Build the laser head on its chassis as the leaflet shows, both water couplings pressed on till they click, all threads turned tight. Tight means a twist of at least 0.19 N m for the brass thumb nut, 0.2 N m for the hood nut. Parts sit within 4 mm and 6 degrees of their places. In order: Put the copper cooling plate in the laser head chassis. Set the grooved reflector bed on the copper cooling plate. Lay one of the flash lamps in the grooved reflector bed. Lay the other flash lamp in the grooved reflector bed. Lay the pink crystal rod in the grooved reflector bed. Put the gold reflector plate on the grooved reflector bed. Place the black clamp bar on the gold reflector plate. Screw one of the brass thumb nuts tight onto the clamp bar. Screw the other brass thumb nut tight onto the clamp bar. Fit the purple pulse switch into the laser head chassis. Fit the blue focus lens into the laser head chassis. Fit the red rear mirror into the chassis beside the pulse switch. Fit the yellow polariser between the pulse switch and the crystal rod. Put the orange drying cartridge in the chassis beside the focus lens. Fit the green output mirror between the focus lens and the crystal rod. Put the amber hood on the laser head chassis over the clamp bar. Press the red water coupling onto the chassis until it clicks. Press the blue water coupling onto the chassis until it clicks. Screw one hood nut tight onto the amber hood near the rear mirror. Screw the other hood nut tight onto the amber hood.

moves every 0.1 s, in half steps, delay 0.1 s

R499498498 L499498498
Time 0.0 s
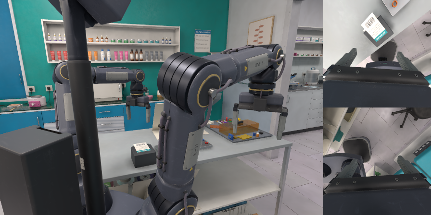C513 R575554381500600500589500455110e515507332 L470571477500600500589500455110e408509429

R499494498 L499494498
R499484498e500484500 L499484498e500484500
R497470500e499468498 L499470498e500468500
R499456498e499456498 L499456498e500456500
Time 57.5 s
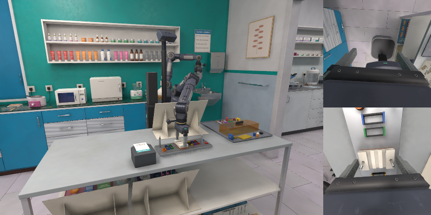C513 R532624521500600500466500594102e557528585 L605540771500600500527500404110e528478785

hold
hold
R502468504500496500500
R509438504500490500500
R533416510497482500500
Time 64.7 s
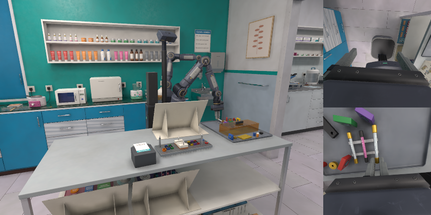C513 R628620645504599484403500476012e592489659 L605541771500600500527500404110e527478785

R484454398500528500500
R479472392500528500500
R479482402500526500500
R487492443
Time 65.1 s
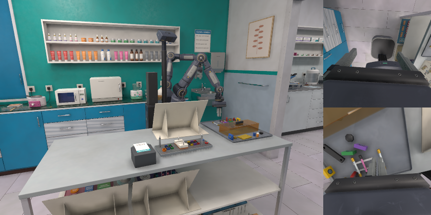C513 R626611627501599484400500493005e586487650 L605541771500600500527500404110e528478785

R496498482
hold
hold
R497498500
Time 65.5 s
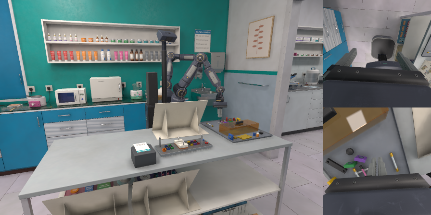C513 R624611620500599484400500499005e586487647 L605541771500600500527500404110e528478785

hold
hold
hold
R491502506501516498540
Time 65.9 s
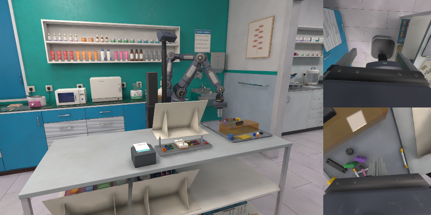C513 R624611620500599484400500499005e585487647 L605541771500600500527500404110e528478785

R482506511504532498540
R476508515505540496540
R476508515505540496540
R476508515505540496540
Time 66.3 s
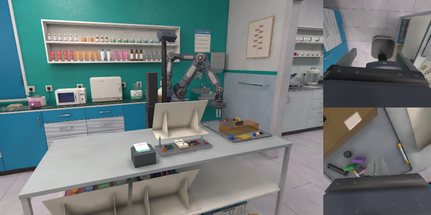C513 R621612622499599487402502521025e586487648 L605541771500600500527500404110e528478785

R475506514505540496540
R475506514504538498540
R476506515504540498540
R476508515504540498540
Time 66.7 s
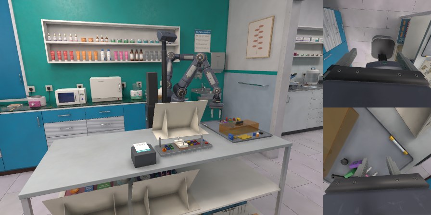C513 R616614625497600491412502547065e586486650 L605540771500600500527500404110e528478785

R476508515505540496533
R476510515504540495500
R478510513504540495500
R479512514504540498500
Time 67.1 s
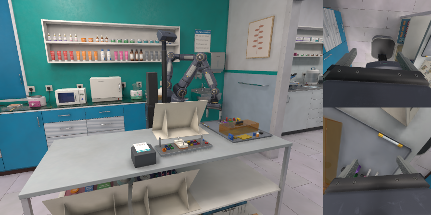C513 R612615627498600494427503568105e586486650 L605541771500600500527500404110e528478785

R480512513504540498500
R482516511505538496500
R484518511505538496500
R490524507504532498500
